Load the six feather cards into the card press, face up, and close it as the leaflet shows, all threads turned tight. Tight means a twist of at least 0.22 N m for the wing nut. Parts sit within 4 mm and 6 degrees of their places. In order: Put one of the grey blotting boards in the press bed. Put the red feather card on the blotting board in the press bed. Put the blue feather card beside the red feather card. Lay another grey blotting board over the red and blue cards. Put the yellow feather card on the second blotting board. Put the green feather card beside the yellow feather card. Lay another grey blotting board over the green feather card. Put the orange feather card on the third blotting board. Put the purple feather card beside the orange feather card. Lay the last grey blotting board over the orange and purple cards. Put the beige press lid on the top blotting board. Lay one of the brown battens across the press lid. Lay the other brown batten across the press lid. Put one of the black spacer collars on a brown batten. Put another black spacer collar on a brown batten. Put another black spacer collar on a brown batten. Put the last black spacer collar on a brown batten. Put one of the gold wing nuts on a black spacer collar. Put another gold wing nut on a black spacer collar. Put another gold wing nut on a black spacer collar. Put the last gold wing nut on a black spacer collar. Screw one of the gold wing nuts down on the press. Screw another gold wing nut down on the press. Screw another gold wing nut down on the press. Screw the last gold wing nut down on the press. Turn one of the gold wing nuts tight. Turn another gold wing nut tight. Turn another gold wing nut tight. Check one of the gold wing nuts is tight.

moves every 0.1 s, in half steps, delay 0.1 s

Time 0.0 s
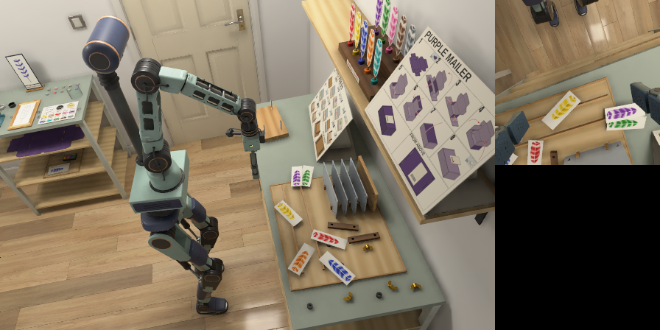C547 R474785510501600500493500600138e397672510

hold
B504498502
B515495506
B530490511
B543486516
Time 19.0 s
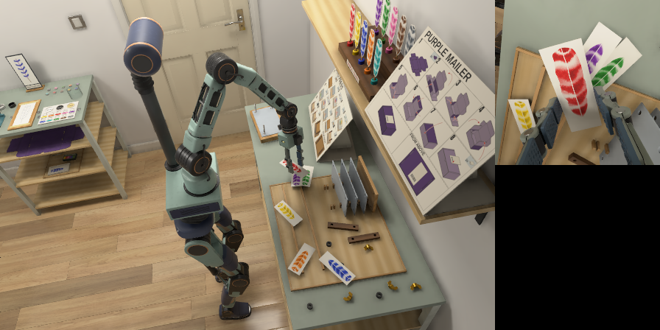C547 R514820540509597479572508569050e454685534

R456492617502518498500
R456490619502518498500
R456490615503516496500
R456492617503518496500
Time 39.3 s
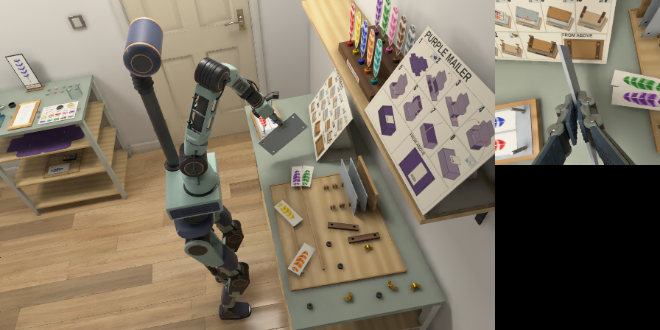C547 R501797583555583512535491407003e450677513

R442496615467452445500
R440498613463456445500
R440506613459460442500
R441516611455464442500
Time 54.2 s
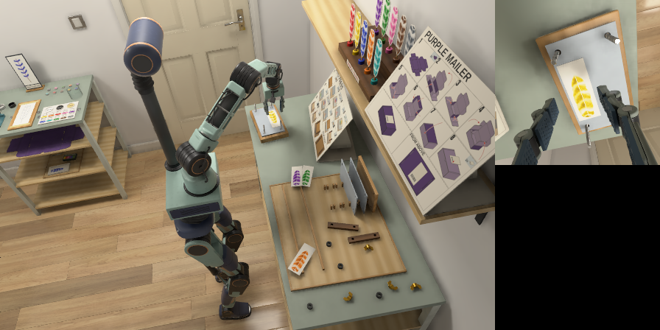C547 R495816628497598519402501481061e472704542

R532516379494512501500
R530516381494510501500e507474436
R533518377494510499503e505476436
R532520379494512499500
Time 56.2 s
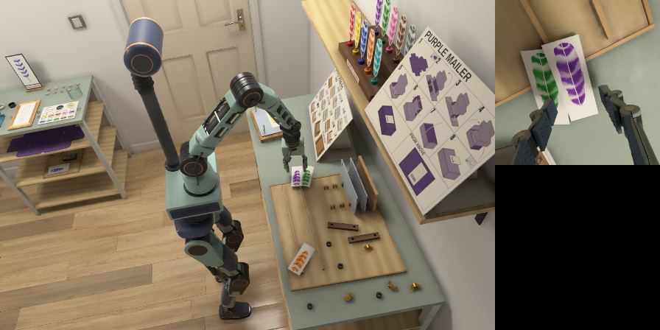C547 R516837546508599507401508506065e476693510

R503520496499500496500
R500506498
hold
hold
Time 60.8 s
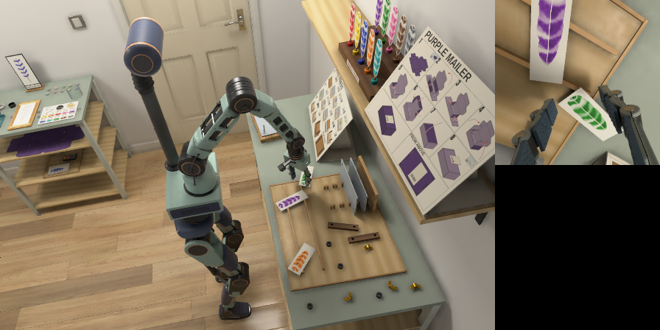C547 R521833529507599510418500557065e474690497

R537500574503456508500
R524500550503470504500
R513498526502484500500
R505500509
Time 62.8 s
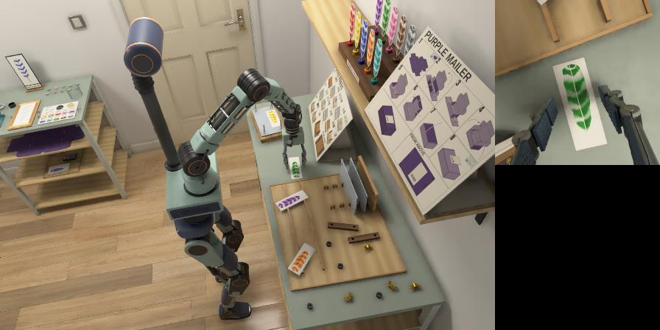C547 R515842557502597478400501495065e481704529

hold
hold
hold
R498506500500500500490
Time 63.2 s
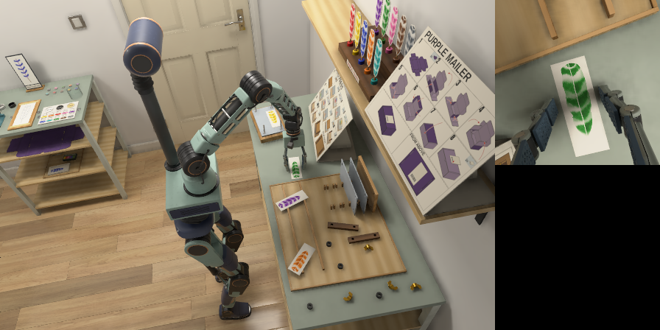C547 R515844557502597478400500495065e482706530

R498506500500500500490
R498506500500500500490
R500506500500500500490
R502506500500500500490
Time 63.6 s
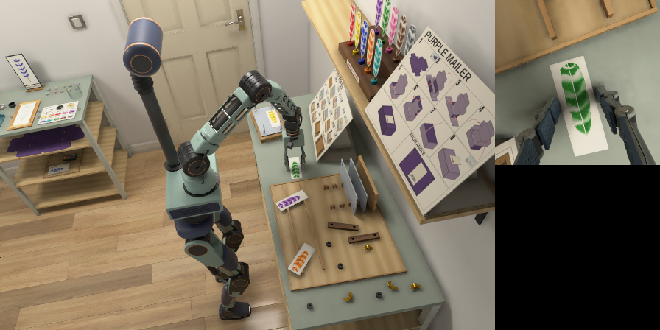C547 R515844557502597478400501495056e482706530

hold
hold
R500508498500500500495
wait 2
R497466504498516500500
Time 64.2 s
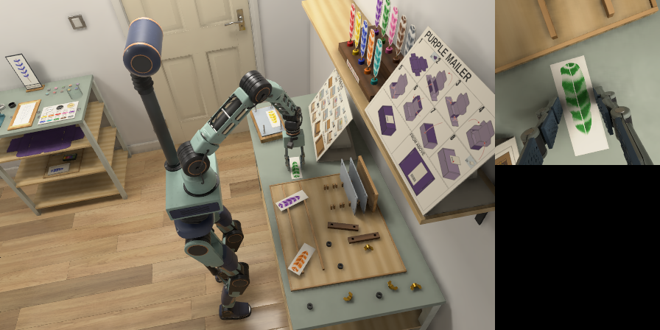C547 R515844557502598478400501495049e482706530

R492424513498536500500
R483396536500566500500e470458484
R470394559500592502500
R461406580500604502500
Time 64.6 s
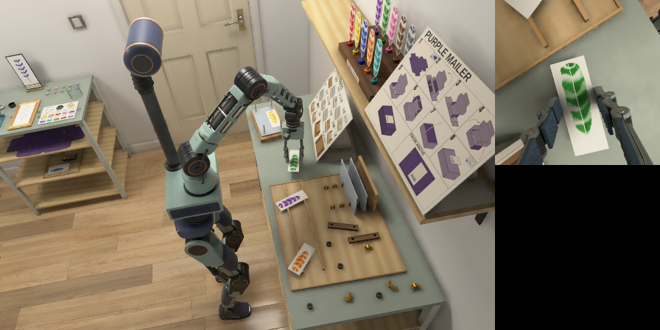C547 R513830561496598478403501522049e477700528

R453422597500606502500
R449444608500606500500
R446464618500608500500
R444484620500606500500
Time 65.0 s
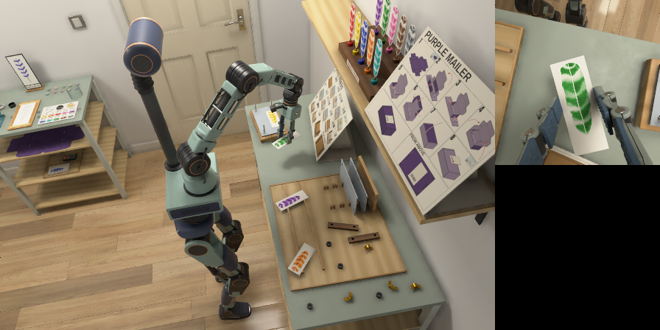C547 R504813581482598488448501585049e470696533

R446494618500604500500
R443500622502606500500
R443504622502606498500
R446512618500604498500
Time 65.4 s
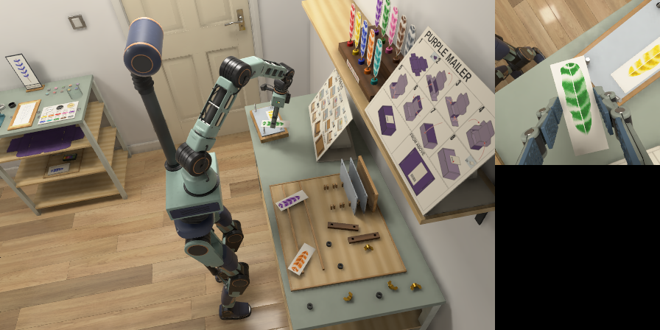C547 R492811607478597505525501597049e463697543

R446520616500606498500
R452546605502606498500
R463568584502596498500
R479578550502562500500
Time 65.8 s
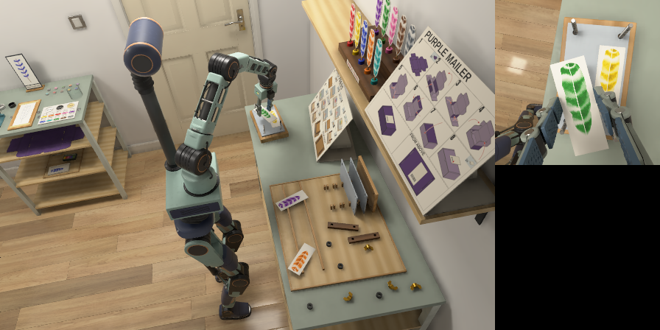C547 R480816632488598519586501550049e451699556

R493572519502524498500
R502542500502504498500
R501514496
hold
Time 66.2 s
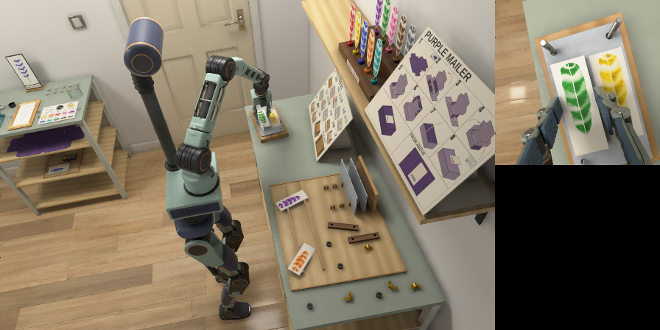C547 R477830639494597522597500524049e448706564

hold
R500514498498500500500
R498524500496498497500
R498518500
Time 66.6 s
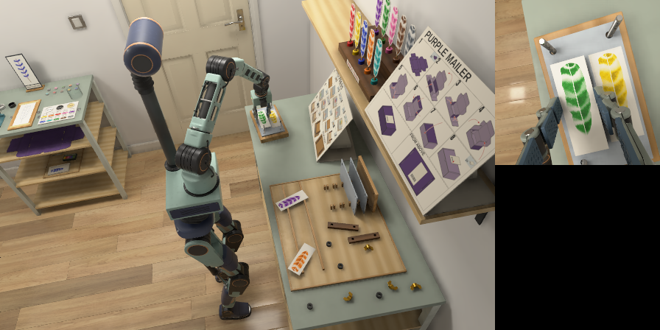C547 R477831639494597522597500525049e448706565

R500504500500500498510
R500500498500502500508
hold
R500500502500500500500
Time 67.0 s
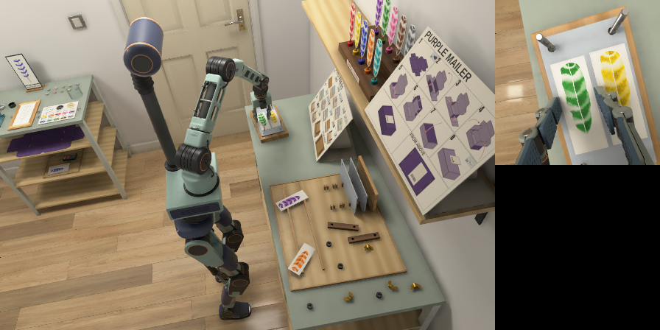C547 R477834639496598521597499525057e447708566

hold
hold
hold
hold
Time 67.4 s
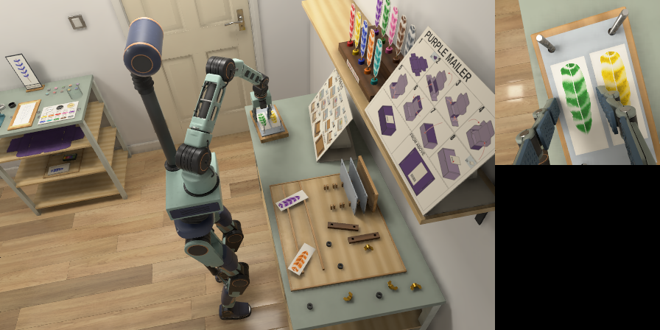C547 R477834639496598521597499525058e447708566

hold
R502460498500498500500
R508420489500490498496
R528412459499468494500
R550436428497446490491
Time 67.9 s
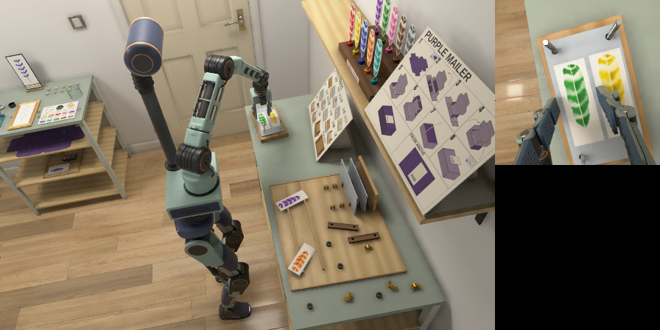C547 R477825638496598521596498528058e446703562

R567462408498436488500
R573480395498432488496
R573492395498434488500
R575494393498432488495
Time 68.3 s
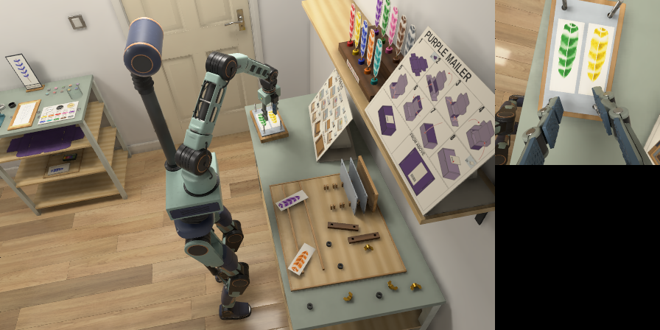C547 R490815619496598518574491567045e453694549

R573492393495432489500
R575490391495432489496e543490433
R575492393497432490500
R577492393497432490495
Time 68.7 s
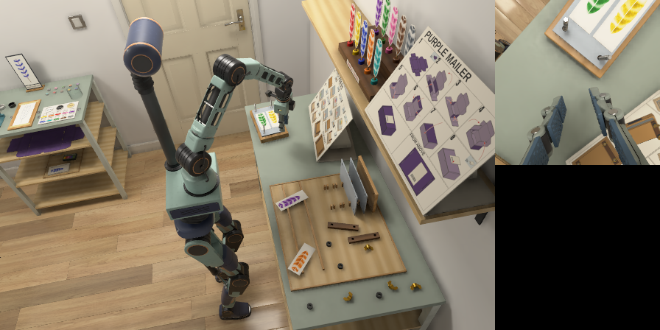C547 R507813595497599514531488594036e462690534

R575490393495430491500
R575492393495430491496
R575492391497432492500
R573492393497432494497
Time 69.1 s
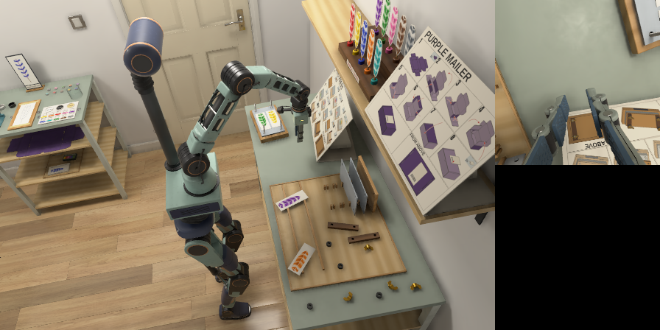C547 R524811572498599510478490597027e469690520

R575490393495430493500
R577492393495430493500
R573492395495432493500
R575492391495432495500
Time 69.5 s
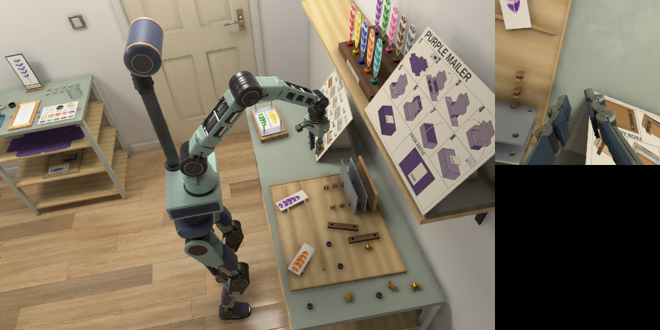C547 R540809548499600507433494574024e476692507

R573492393497432496500
R575492395497432496500
R575492393495432495500
R572492397494434497500
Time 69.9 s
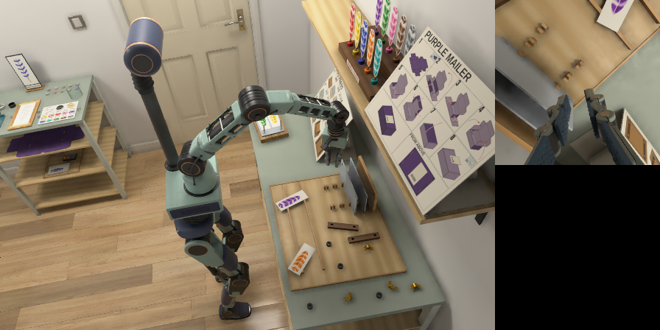C547 R556807524500600503405499531024e483698494

R560494413496444497500
R545496433496458497500
R522498469498478498500
R507498491498492498500
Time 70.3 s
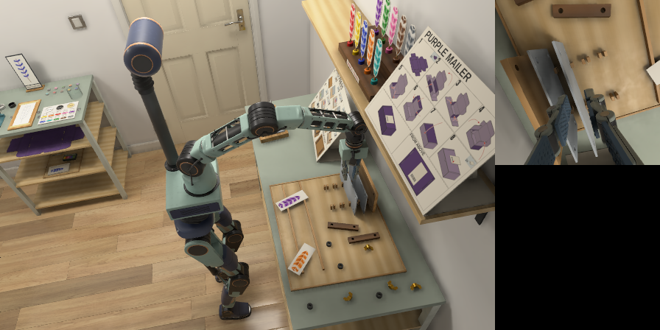C547 R569806504500600500401500489024e488707486

hold
hold
hold
hold
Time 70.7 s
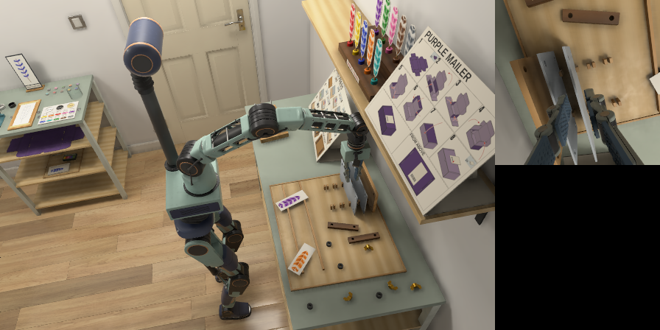C547 R570806503501600500401501486024e488707485

R502530502
R502558502500502500500
R502566502
R502554500
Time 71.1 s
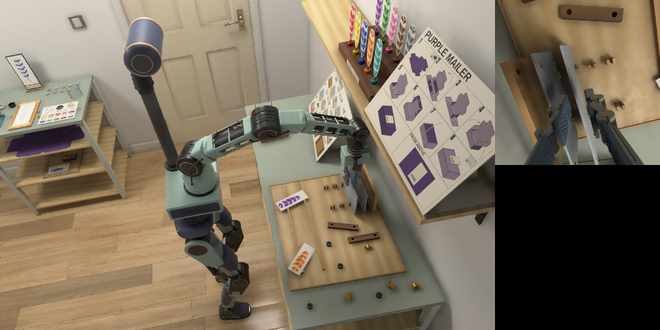C547 R570814503501600500401500487024e490710485

R500530500500500500500
R498510500
R500500500
R500498500500500500476
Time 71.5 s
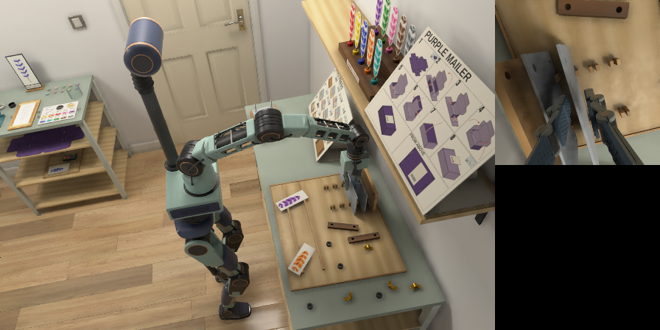C547 R570820504500600500401500487024e493713485

hold
R500500500
hold
hold
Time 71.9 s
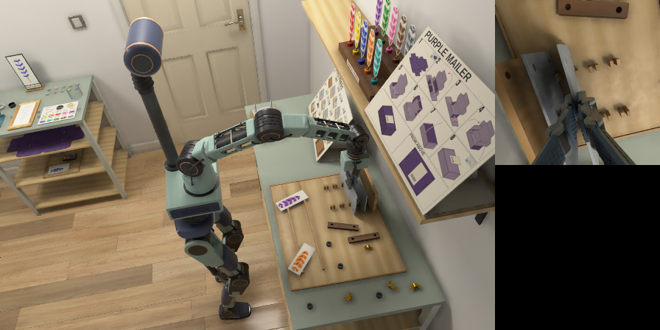C547 R570820504500600500401500487003e493713485

hold
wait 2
R496460499
R486422498500498500500
R444420499500490500500
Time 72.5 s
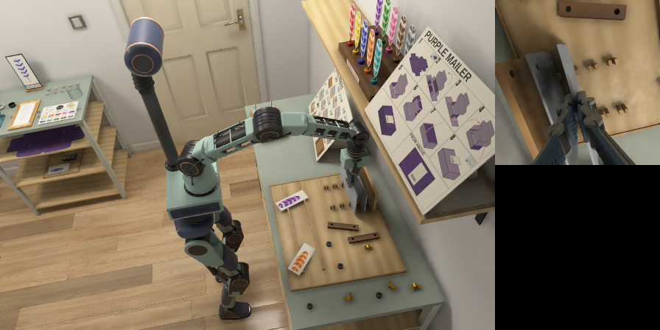C547 R570814503501600500401501486003e491711485

R404442507500478500500
R402452541500460500500
R415458575500442502500
R426474597499434504500e468470514
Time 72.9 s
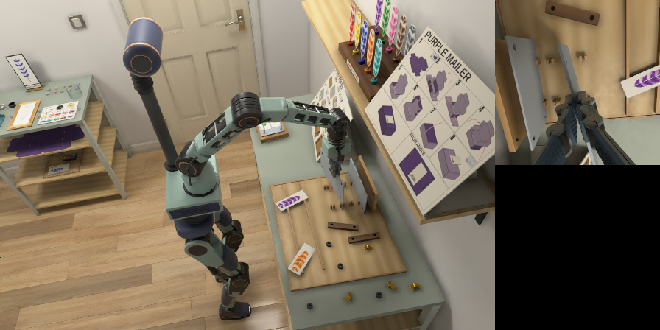C547 R552801509502600499407502464003e477694484

R431484610499432504500
R433492610502432502500
R430496614502432500500
R433498608501434490500
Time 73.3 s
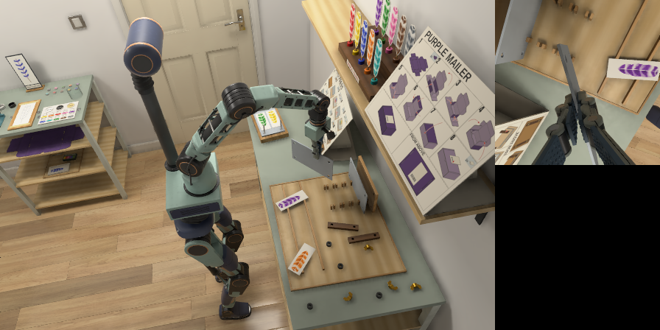C547 R536798533501600499437500422003e471688489

R433498608503434480500
R433498610500434468500
R435500608500434458500
R435500610496434453500
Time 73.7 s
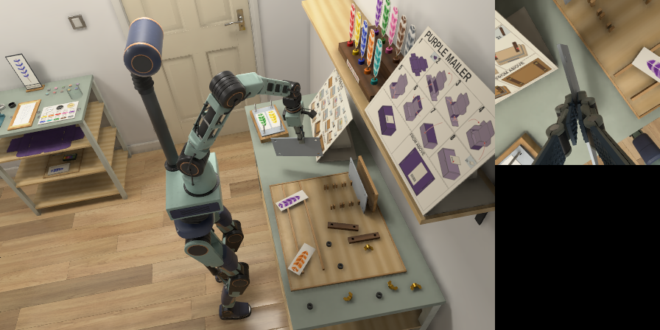C547 R522797557520598503484507402003e462682497

R435498608490438452500
R435498608484440451500
R435498608480442451500e482504572
R437496609476446450500
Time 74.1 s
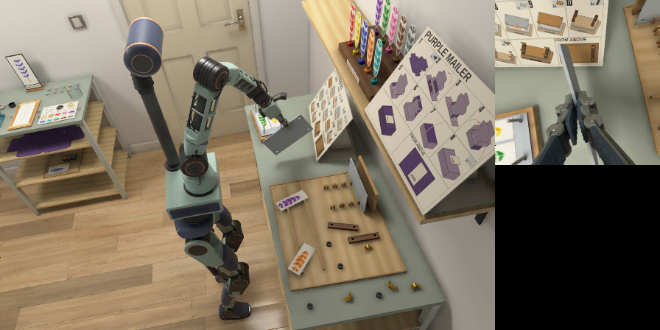C547 R507797581551585511532494405003e449677512

R439496611473448448500
R434498616467450443500
R432498616463454443500
R435504612459460442500
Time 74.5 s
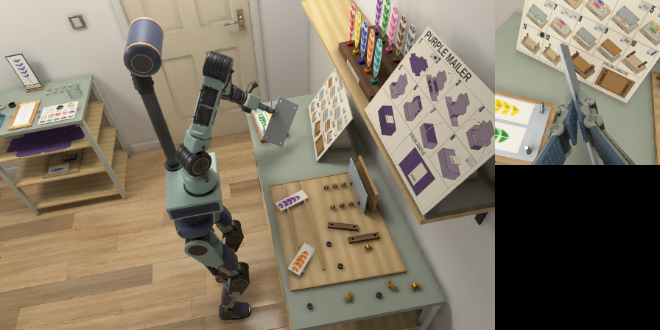C547 R493797606576562518554456428003e452684534

R433514610456464440500
R433532606454470439500
R436546600451476441500
R446566586449482441500e422654617
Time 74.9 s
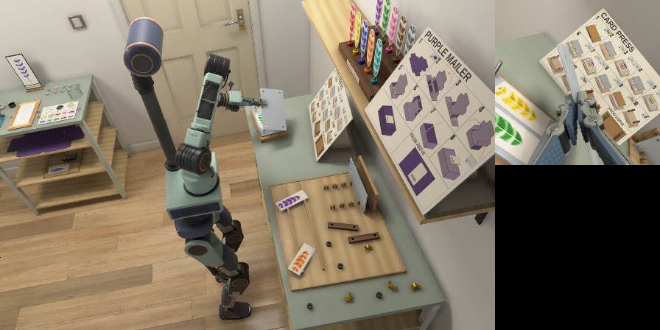C547 R478802629592531522537415463003e444706566

R454584571449486441500e419668594
R469586548460490454500e431646561
R485570524475494474500e449600532
R499542506487498488500e472550512
